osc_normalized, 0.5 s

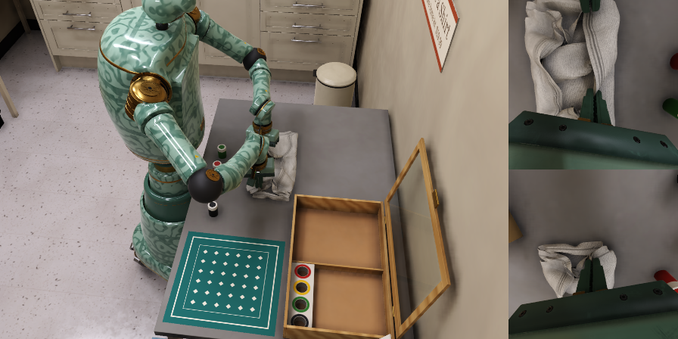R 373 -175 47, 2 15 -99, -99 -12 -4, 2. L 374 -40 38, 3 -19 -98, -96 26 -8, 3. Base. Camera 497 -1266 1261, -9 69 -72, 99 11 -1

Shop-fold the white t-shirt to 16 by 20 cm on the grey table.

[0.051, -0.132, -0.007, -0.041, 0.056, -0.133, 0.96, 0.077, 0.001, 0.004, 0.007, 0.076, 0.237, 0.94, 0.000, 0.000, 0.000]
